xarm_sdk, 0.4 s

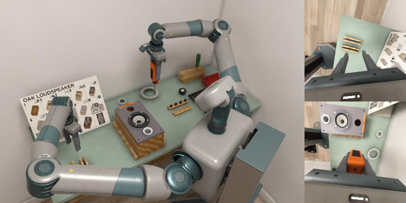R 537 -231 1126, 0 -1 -100, 92 -39 1, 42. L 600 304 987, 0 0 -100, 100 5 0, 56. Base. Camera -169 681 1990, 46 -58 -68, -77 -64 2
right.set_servo_cartesian([537.2, -231.3, 1125.5, 179.7, 0.4, 67.0])
right.set_gripper_position(277)
left.set_servo_cartesian([600.4, 303.8, 987.3, 179.8, 0.0, 92.9])
left.set_gripper_position(372)
base.move(0.0, 0.0, 0.0)

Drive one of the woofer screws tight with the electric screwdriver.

right.set_servo_cartesian([521.9, -118.4, 1134.6, 180.1, 0.0, 67.5])
right.set_gripper_position(211)
left.set_servo_cartesian([600.2, 304.1, 987.3, 179.8, 0.0, 92.9])
base.move(0.0, 0.2, 0.0)
